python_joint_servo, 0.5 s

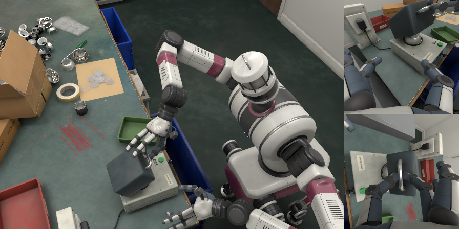R joints 155 33 84 111 81 57 -102, 708 -4 996, 60 42 -68, 75 0 66, 5, tips 0 -15 145, 23 81 144, 0 8 147, -23 81 144. L joints 157 73 58 133 56 20 -54, 668 166 921, 67 -64 -37, -72 -69 -11, 90, tips 0 55 145, 23 -102 129, 0 -53 147, -23 -102 129. Torso joints 22. Camera 867 624 1975, -24 -60 -76, -93 37 0
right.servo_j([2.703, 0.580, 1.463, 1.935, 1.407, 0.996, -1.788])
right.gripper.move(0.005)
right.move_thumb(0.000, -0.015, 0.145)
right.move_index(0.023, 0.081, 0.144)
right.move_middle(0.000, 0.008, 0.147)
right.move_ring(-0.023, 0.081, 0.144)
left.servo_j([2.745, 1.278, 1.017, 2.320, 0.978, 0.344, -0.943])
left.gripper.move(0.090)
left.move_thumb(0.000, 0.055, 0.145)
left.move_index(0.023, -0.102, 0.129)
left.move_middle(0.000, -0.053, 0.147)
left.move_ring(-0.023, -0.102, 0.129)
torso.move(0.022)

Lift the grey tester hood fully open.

right.servo_j([2.675, 0.442, 1.506, 1.488, 1.640, 1.038, -2.154])
right.gripper.move(0.000)
right.move_thumb(0.000, -0.007, 0.142)
right.move_index(0.023, 0.080, 0.144)
right.move_middle(0.000, -0.005, 0.141)
right.move_ring(-0.023, 0.080, 0.144)
left.servo_j([2.742, 1.276, 1.016, 2.317, 0.977, 0.342, -0.942])
left.move_index(0.023, -0.102, 0.130)
left.move_ring(-0.023, -0.102, 0.130)
